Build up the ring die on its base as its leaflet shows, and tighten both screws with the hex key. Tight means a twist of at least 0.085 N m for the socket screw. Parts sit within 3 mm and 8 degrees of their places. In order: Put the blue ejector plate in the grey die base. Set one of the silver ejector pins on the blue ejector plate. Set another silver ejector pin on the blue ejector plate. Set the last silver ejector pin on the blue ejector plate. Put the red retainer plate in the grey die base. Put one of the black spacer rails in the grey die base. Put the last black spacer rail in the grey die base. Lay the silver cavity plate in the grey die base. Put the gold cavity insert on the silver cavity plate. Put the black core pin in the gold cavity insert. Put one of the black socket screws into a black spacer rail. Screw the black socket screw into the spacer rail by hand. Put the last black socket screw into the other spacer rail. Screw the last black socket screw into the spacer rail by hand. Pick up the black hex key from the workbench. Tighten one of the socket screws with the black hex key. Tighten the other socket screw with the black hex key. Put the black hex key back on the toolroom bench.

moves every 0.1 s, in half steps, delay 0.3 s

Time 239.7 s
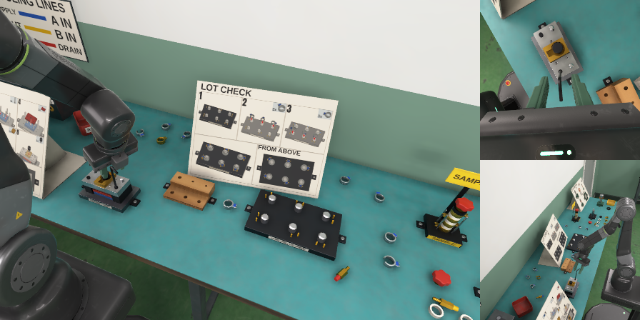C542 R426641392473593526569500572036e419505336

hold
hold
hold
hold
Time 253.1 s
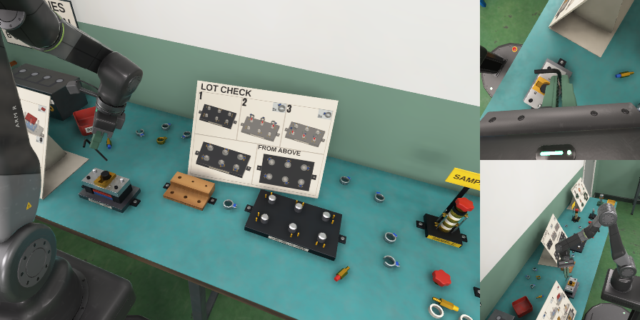C542 R409637412457590490474498596005e418514360

R539508559527478442500
R537510560529478443500
R534514559530478444500
R529520553529480452500
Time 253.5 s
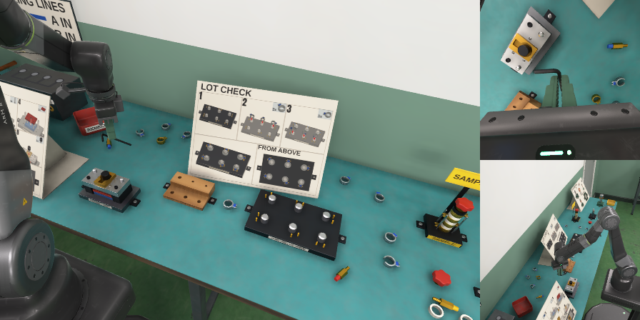C542 R418639425501600502457499590005e409514359

R523526545528482461500
R520534539524484468500
R516548532521486471500
R513564525516488478500
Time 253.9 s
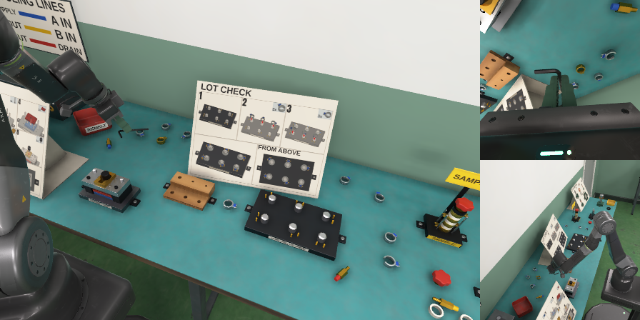C542 R425642438536590524444500583005e403517365

R508574512511494490500
R505576502505498497500
R503576496
R501572497
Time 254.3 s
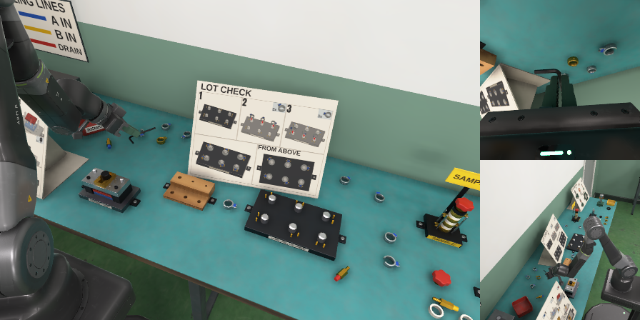C542 R427653445549577540436501577005e403526378

R501560497
R501544497
R502526495
R503512496
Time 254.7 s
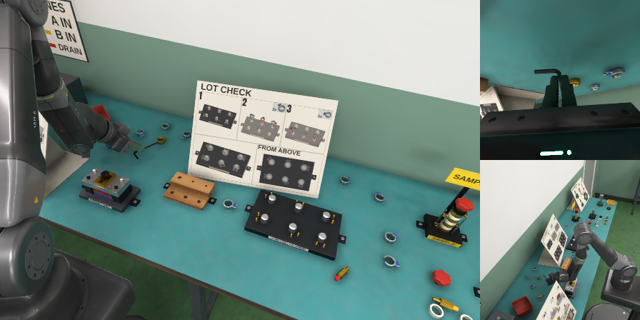C542 R428670445550576541436500577005e405538391

R501502497
hold
hold
hold
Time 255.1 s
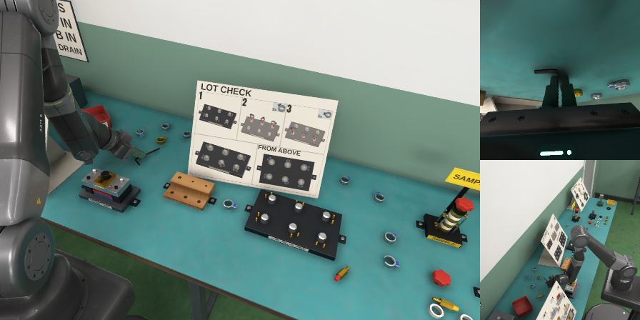C542 R428675445549577541436500577005e406543396

hold
hold
hold
R503498496
hold
R501498497
hold
R499498498500500500513
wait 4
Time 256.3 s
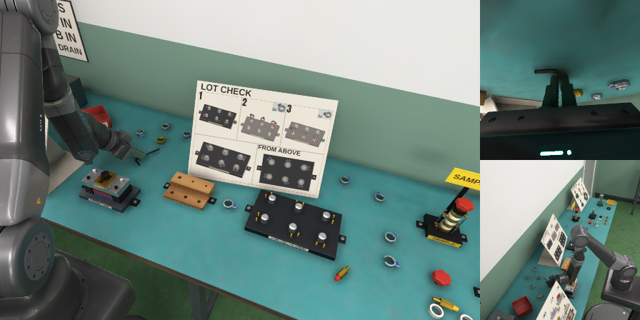C542 R428675444549577541436500577005e406543396

hold
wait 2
R501478497
R501456497
R501442493497500504500
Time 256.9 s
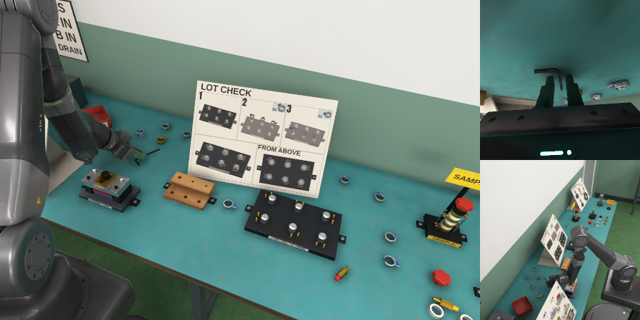C542 R428675445549577541436500577018e406543396

R498442487493500508540
R496444479488500515540
R496448470481500521540
R495452467480500523540
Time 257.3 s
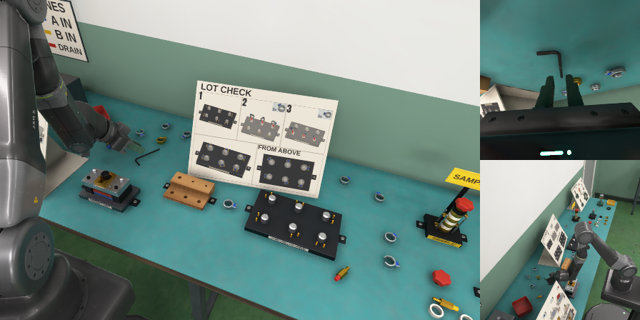C542 R428665444548578540436500577018e406536390

R492458466480500523540
R492462466480500523523
R491464464479500524500
R491460460475502526500
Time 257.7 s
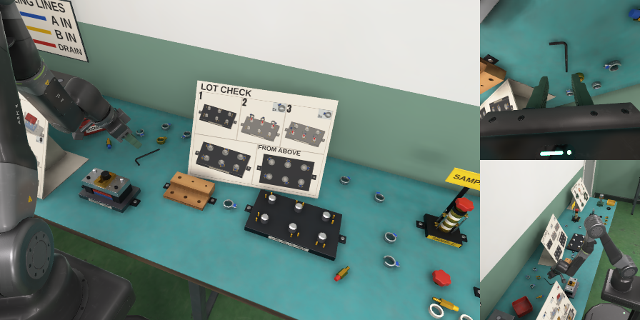C542 R427655438535589529436500577047e405525377

R490450454471502532500
R488450454471500532500
R489460465477498525500
R495476480486500516500
